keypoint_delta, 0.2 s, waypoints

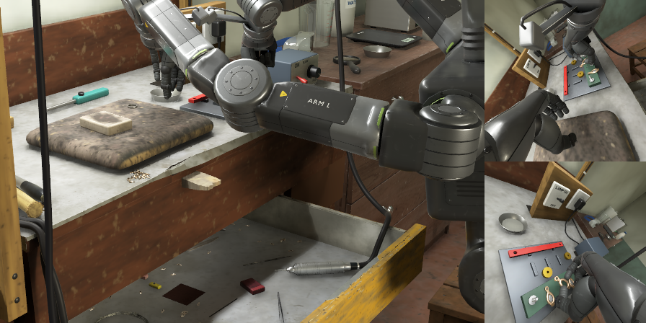R 27 475 1698, 2 100 0, -1 0 100, 5, tips 18 32 107, 18 60 108, 7 44 63, -10 42 56, -22 41 51. L -134 454 1587, 0 100 0, -25 0 -97, 40, tips 15 -20 124, 21 -74 125, 4 -74 125, -12 -75 122, -28 -77 109. Base. Camera 1458, 1 36 93, 100 -2 0

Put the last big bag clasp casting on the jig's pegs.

R512502503488500506505500492t500505498i500495498m500500500r500500500l501499501 L499501500501500496503500505t500500500i500500500m500499500r500500500l500500500 B500500500
